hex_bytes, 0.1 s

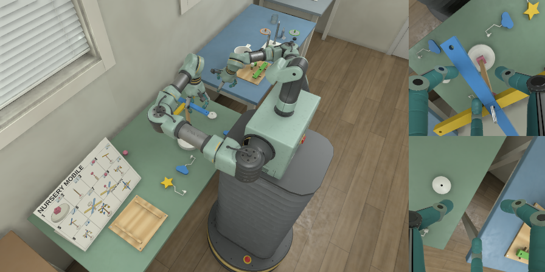R 109 1088 1226, -22 93 30, 52 -15 84, 79, tips 0 -47 147, 41 24 146, -41 24 146. L -40 970 941, 1 100 -4, -58 -3 -81, 62, tips 0 39 147, 34 -20 147, -33 -19 147. Base. Camera 1298, 0 79 62, 100 0 0

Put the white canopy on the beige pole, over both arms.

7E57568CE84576D7FF710800800800800800800800800800805808770800800800913800800800800800800800800800800800800
